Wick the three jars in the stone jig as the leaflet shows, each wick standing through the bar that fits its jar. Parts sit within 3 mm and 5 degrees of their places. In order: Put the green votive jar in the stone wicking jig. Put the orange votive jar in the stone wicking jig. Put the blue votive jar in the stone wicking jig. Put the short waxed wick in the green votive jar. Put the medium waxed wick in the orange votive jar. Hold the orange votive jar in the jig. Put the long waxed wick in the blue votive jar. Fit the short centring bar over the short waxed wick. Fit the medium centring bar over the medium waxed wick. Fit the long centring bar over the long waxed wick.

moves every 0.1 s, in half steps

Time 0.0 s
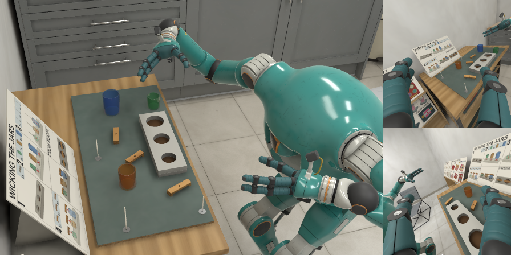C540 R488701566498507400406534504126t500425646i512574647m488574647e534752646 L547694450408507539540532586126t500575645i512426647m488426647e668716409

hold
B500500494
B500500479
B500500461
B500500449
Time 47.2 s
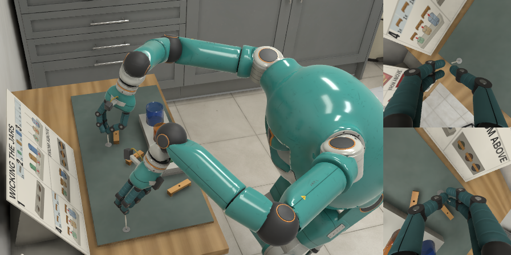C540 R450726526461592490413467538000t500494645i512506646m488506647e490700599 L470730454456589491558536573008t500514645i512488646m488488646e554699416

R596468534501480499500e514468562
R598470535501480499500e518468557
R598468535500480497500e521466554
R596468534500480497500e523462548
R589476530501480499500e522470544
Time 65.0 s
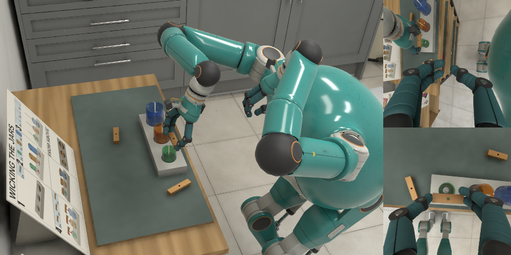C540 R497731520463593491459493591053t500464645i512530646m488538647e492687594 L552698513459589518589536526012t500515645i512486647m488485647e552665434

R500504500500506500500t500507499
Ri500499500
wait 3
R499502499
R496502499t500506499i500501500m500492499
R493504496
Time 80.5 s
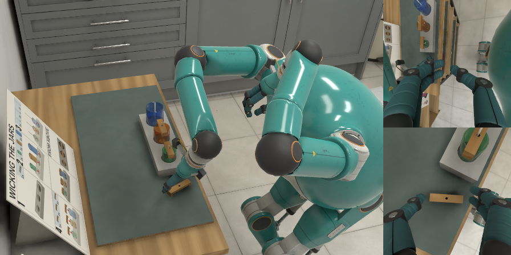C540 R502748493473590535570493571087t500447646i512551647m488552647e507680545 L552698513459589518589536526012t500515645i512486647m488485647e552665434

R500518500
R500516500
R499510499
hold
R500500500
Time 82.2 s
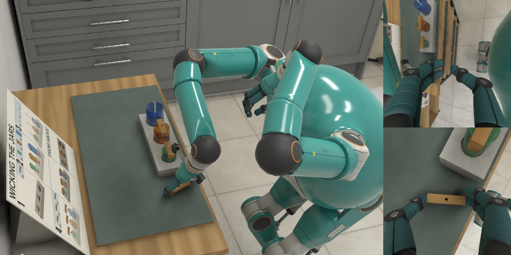C540 R502752493474590534569493572070t500453645i512539647m488542647e506683545 L552698513459589518589536526012t500515645i512486647m488485647e552665434

R501478501500496500500t500509500i500493499m500490499
R500456506500488500500t500509500i500495500m500488499
R497438519500478500500t500508500i500497500m500489499
R490430534500470500500t500506500i500499500m500490499
R487434550500466500500t500504500i500502500m500491499
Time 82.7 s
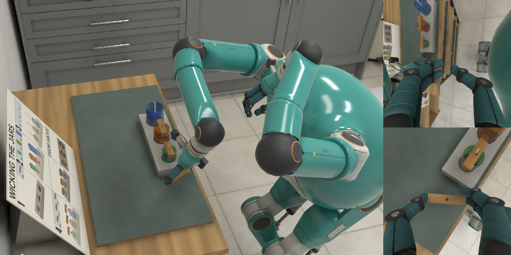C540 R501740497469590529557493582065t500455645i512532646m488543647e505675552 L552698512459589518589536526012t500515645i512486647m488485647e552665433

R485444564501466501500t500503500m500492500
R481458574503466500500t500503500i500503501m500493500
R480468579501466499500e485474600
R480476582501466499500t500505500i500501500m500491499
R478480583501466499500t500506499i500498499m500490499
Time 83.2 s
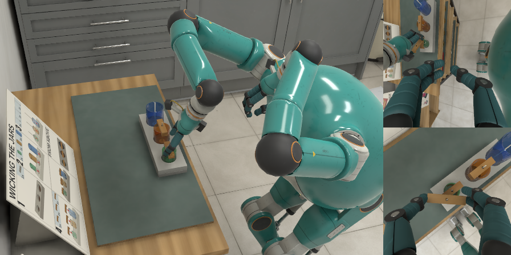C540 R496729517460590518528493596068t500454646i512535647m488543647e500667577 L552698512459589518590536526012t500515645i512486647m488485647e552665433

R477482585500466500500t500507499m500489499
R477484585500466500500t500507500
R478486583503466500500m500491499
R478486586503466500500t500505500i500501500m500492499
R477486585501468499500m500492500e532516622
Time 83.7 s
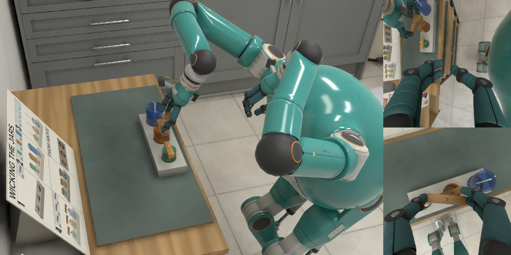C540 R490725539456590504496493600066t500454645i512533646m488542647e502670610 L552698512459589518589536526012t500515645i512486647m488485647e552665433

R478486586501468499500t500504500e544520621
R478486583501466499500i500501501e552526615
R478490580501466499500t500505500e559530608
R483500566501472499500t500506500m500491499
R487510550501480501500t500507500i500499500m500490499
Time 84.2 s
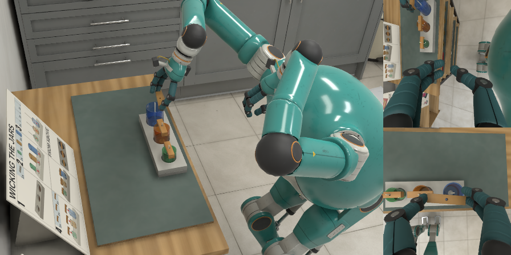C540 R484722560458590491467494594067t500454645i512535647m488542647e515676639 L552698513459589518589536526012t500515645i512486647m488485647e552665434

R491514527501486501500
R498514511500492500500
R500510503500496500500t500506500m500491500
hold
Rm500492499
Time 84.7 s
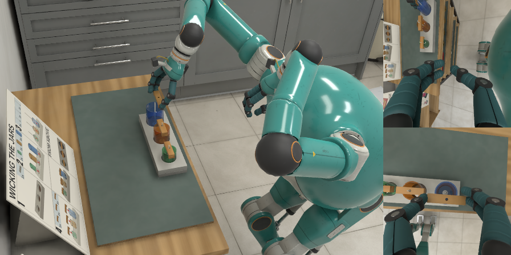C540 R483725564458590488460493591067t500454645i512534646m488542647e519679644 L552698513459589518589536526012t500515645i512486647m488485647e552665434

Rt500505500
hold
hold
R499500499
R494502497
R490504496
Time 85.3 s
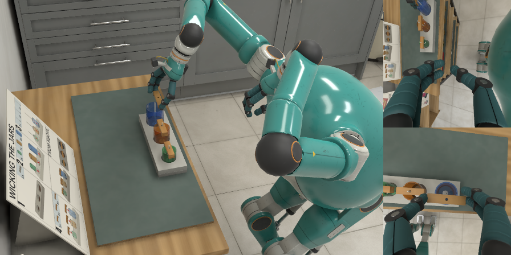C540 R483725564458590488460493591067t500454646i512534646m488542647e519679644 L552698513459589518589536526012t500515645i512486647m488485647e552665434

R490504496
R493502496
R493502496500498500500
R493504496
R496508499
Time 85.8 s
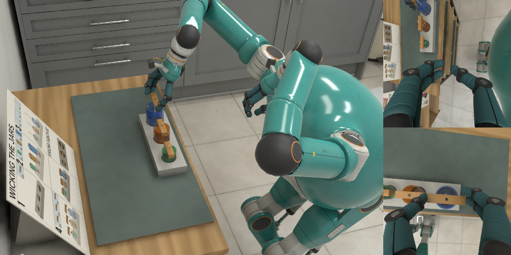C540 R481726562458590488459493591067t500454646i512534646m488542647e517679643 L552698513459589518589536526012t500515645i512486647m488485647e552665434

R500508500
R500508500
R500510500
R500510500
R501508501
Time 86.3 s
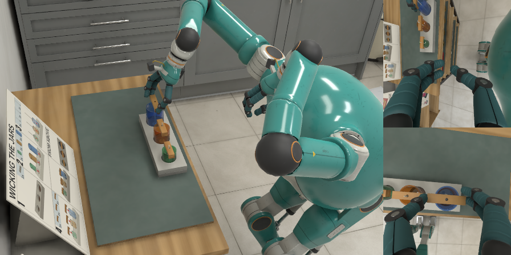C540 R480728562458590488459493591067t500454646i512534646m488542647e517680643 L552698513459589518589536526012t500515645i512486647m488485647e552665434

R500508503
R499508501
R500508500
R500508500
R500508500
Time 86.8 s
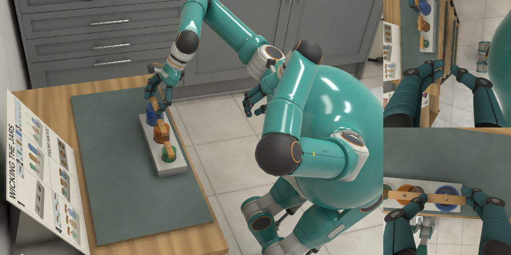C540 R480731563458590488459493591067t500454646i512534646m488542647e517681643 L552698513459589518589536526012t500515645i512486647m488485647e552665434

hold
R500502500
hold
hold
R500504500t500503500m500496500
R500506500t500499500m500500501
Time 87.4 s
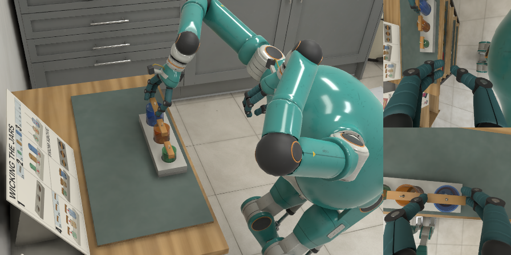C540 R480732563458590488459493591067t500454646i512534646m488542647e517681643 L552698513459589518589536526012t500515645i512486647m488485647e552665434

Rt500498500i500502500m500502500
Rt500497500i500503500m500502500
Rt500496500i500505500m500503500
R500496500t500494500i500512500m500506500
R500476500t500497500i500513500m500505500
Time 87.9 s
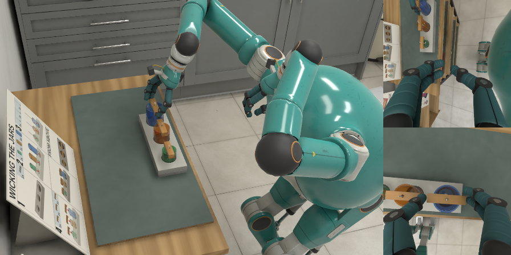C540 R480732563458590488459493591076t500450646i512539647m488546647e517681643 L552698513459589518589536526012t500515645i512486647m488485647e552665434

R503450500t500499500i500511500
R517430508t500501500
R533418517
R551422527
R561436531
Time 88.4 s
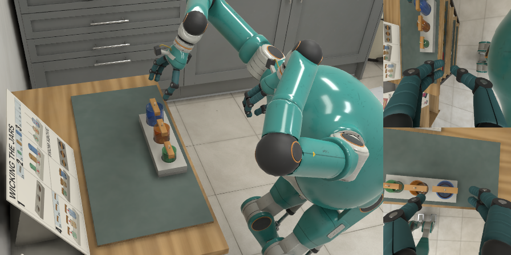C540 R487714566458590488459493591084t500449646i512550647m488550647e521678645 L552698513459589518589536526012t500515645i512486647m488485647e552665434

R557456530
R546470523
R532480516
R520488510
R509496505
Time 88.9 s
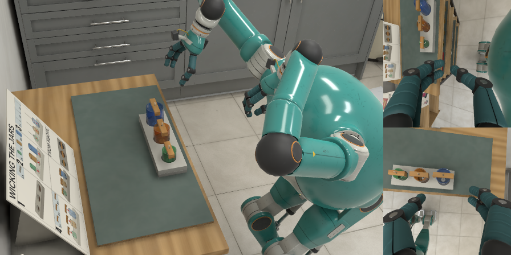C540 R498706572458590488459493591084t500449646i512550647m488550647e526677649 L552698513459589518589536526012t500515645i512486647m488485647e552665434

hold
R500500500
hold
hold
hold
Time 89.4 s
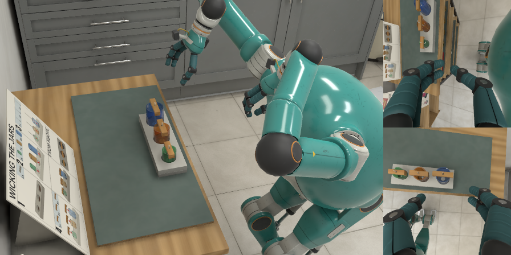C540 R498706572458590488459493591084t500449646i512550647m488550647e526678649 L552698513459589518589536526012t500515645i512486647m488485647e552665434

hold
hold
hold
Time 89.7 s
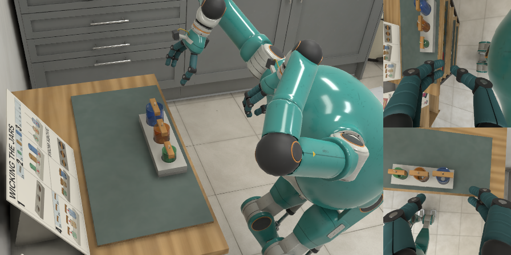C540 R498706572458590488459493591084t500449646i512550647m488550647e526677649 L552698513459589518589536526012t500515645i512486647m488485647e552665434

hold
hold
hold
hold
hold
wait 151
done
